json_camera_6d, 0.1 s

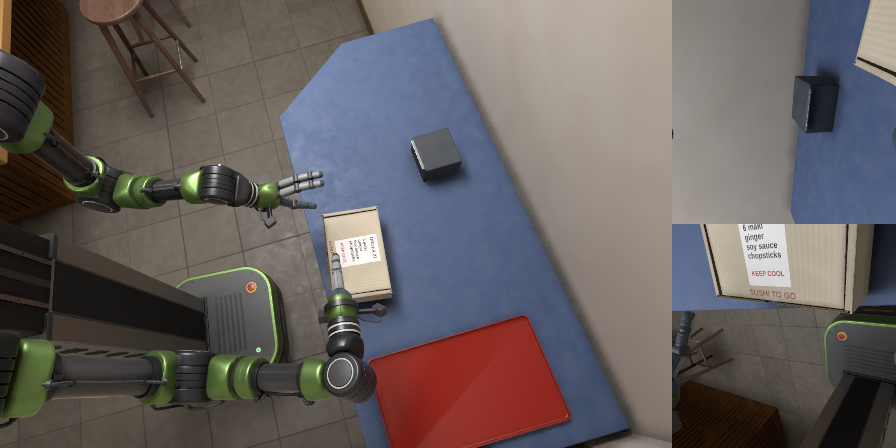R 12 148 901, 0 -21 98, 16 96 21, 126, tips 0 -75 145, 12 74 147, -12 74 147. L -54 -76 1016, 98 -7 19, -15 38 91, 126, tips 0 75 145, 12 -74 147, -12 -74 147. Base. Camera 1137, -9 -34 -93
{"right": {"position": [0.012, 0.148, 0.901], "rotation": [0.987, -0.159, -0.031, 0.162, 0.964, 0.211], "gripper": 0.126, "thumb": [0.000, -0.075, 0.145], "index": [0.012, 0.074, 0.147], "middle": [-0.012, 0.074, 0.147]}, "left": {"position": [-0.054, -0.076, 1.016], "rotation": [0.139, 0.924, -0.356, -0.150, 0.375, 0.915], "gripper": 0.126, "thumb": [0.000, 0.075, 0.145], "index": [0.012, -0.074, 0.147], "middle": [-0.012, -0.074, 0.147]}, "base": [0.000, 0.000, 0.000]}

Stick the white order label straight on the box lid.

{"right": {"position": [0.010, 0.148, 0.901], "rotation": [0.987, -0.160, -0.031, 0.162, 0.964, 0.211], "gripper": 0.126, "thumb": [0.000, -0.075, 0.145], "index": [0.012, 0.074, 0.146], "middle": [-0.012, 0.074, 0.147]}, "left": {"position": [-0.057, -0.075, 1.015], "rotation": [0.139, 0.924, -0.356, -0.150, 0.375, 0.915], "gripper": 0.126, "thumb": [0.000, 0.075, 0.146], "index": [0.012, -0.074, 0.147], "middle": [-0.012, -0.074, 0.147]}, "base": [0.000, 0.000, 0.000]}
